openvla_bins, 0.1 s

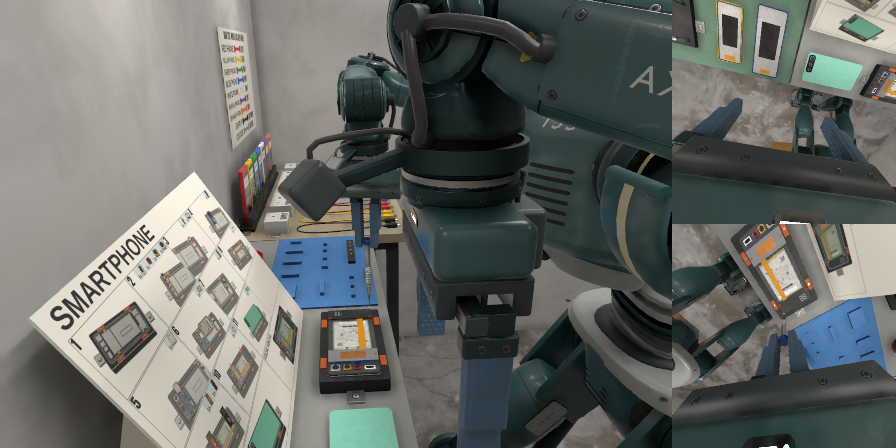R 48 23 715, 5 93 35, -96 -5 29, 13. L 74 95 300, 5 94 35, -1 -35 94, 110. Base. Camera 1248, -5 -94 -35

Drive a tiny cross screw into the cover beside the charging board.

128 128 128 128 128 128 0 128 128 128 128 128 128 255 128 128 128
